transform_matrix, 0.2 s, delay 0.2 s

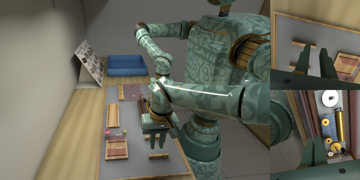R 300 -1 105, 0 0 -100, 100 -1 0, 2. L 397 328 135, -1 1 -100, 100 -1 -1, 20. Base. Camera 528 703 570, -11 -86 -49, -99 11 3
right matrix: 0.009 1.000 -0.002 0.300 1.000 -0.009 0.003 -0.001 0.003 -0.002 -1.000 0.105; gripper: 0.002
left matrix: 0.007 1.000 -0.007 0.397 1.000 -0.007 0.005 0.328 0.005 -0.007 -1.000 0.135; gripper: 0.020
base: 0.000 0.000 0.000

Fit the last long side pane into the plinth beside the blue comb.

right matrix: 0.009 1.000 -0.001 0.300 1.000 -0.009 0.006 -0.002 0.006 -0.001 -1.000 0.074; gripper: 0.000
left matrix: 0.007 1.000 -0.007 0.397 1.000 -0.007 0.005 0.327 0.005 -0.007 -1.000 0.135
